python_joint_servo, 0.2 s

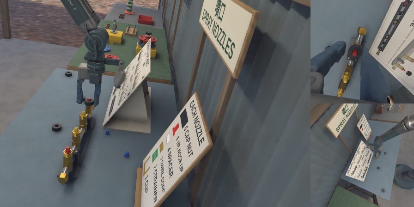R joints 13 64 79 0 36 87, 659 -146 917, 1 0 -100, 98 -17 1, 44. Torso joints 373. Base. Camera 580 -1077 1460, 29 83 -48, 96 -24 16
arm.servo_j([0.229, 1.112, 1.385, 0.000, 0.628, 1.516])
arm.gripper.move(0.044)
torso.move(0.373)
base.move(0.000, 0.000, 0.000)

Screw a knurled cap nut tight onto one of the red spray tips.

arm.servo_j([0.225, 1.110, 1.392, 0.005, 0.624, 1.315])
arm.gripper.move(0.020)
